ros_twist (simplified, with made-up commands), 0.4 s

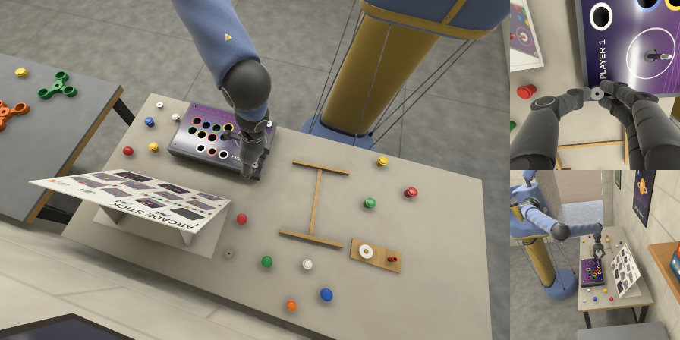R 688 -317 82, 0 0 -100, -100 1 0, 12, tips 0 -18 176, 15 17 178, -15 17 178. Base. Camera 971 -183 765, -36 -17 -92, -40 92 -1

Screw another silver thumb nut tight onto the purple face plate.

twist: {linear: {x: -0.004, y: -0.006, z: 0.000}, angular: {x: 0.01, y: 0.01, z: -1.82}}
gripper: {position: 0.000}
thumb: {thumb_x: 0.000, thumb_y: 0.000, thumb_z: 0.000}
index: {index_x: 0.000, index_y: 0.000, index_z: 0.000}
middle: {middle_x: 0.000, middle_y: 0.000, middle_z: 0.000}
cmd_vel: {linear: {x: 0.000, y: 0.000}, angular: {z: 0.000}}
